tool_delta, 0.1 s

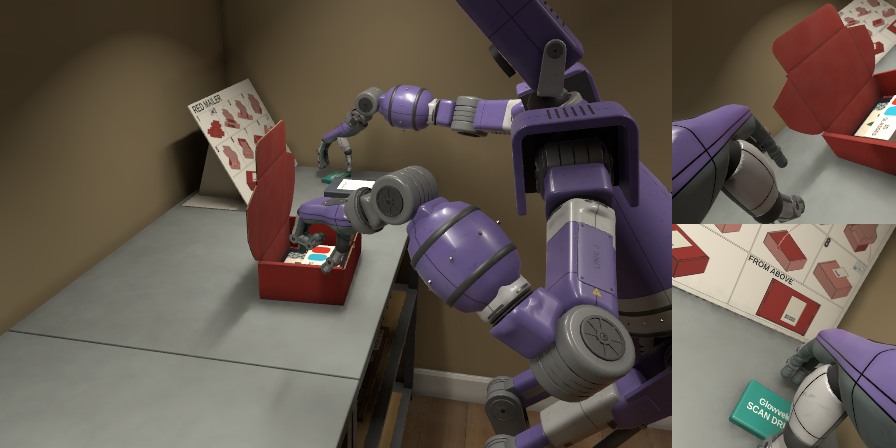R -2 541 1785, 0 100 0, -85 1 52, 73, tips 15 3 125, 21 90 125, 4 91 125, -13 91 122. L -33 422 912, -29 93 23, 73 37 -58, 21, tips 15 -22 125, 15 -73 125, 6 -44 74, -10 -40 66. Base. Camera 1385, 0 37 93, 100 0 0

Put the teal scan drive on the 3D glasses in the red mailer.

R501500525500500501501t500500500i500499500m500500500r500499500 L500500500500500500501i500500500m500500500r500500500 B500500500
